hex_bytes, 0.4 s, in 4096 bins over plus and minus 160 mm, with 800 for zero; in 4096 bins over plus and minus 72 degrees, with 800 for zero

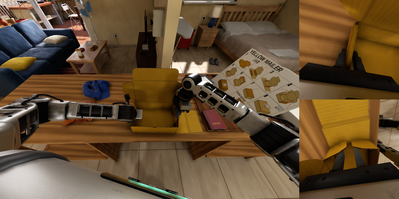R 150 472 302, -10 99 -7, 3 -7 -100, 29. L -91 521 317, 1 87 49, 100 0 -3, 24. Base. Head 14 50. Camera 1347, 0 76 64, 100 0 0

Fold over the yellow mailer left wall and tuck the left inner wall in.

800800800800800800BC38058077F1800800800C94800800800800800
